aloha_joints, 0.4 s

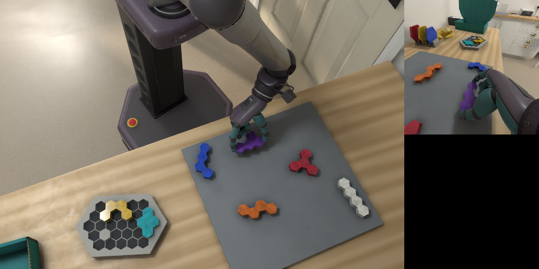R joints 15 58 37 117 85 -76 29, 474 -34 47, 50 -15 -86, -30 -96 -1, 53, tips 15 0 124, 15 93 125, 6 44 63, -10 41 57, -22 41 52. Torso joints 730. Base. Camera 740 -391 1049, -33 24 -91, 59 81 0
[0.259, 1.008, 0.654, 2.047, 1.485, -1.325, 0.503, 0.55, 0.015, 0.000, 0.124, 0.015, 0.093, 0.125, 0.006, 0.044, 0.063, -0.010, 0.041, 0.057, -0.022, 0.041, 0.052, 0.730, 0.000, 0.000, 0.000]

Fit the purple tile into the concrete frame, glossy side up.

[0.485, 0.774, 0.655, 2.209, 1.353, -1.148, 0.320, 0.40, 0.015, 0.020, 0.124, 0.016, 0.074, 0.126, 0.006, 0.045, 0.063, -0.011, 0.043, 0.056, -0.022, 0.042, 0.051, 0.730, 0.000, 0.000, 0.000]
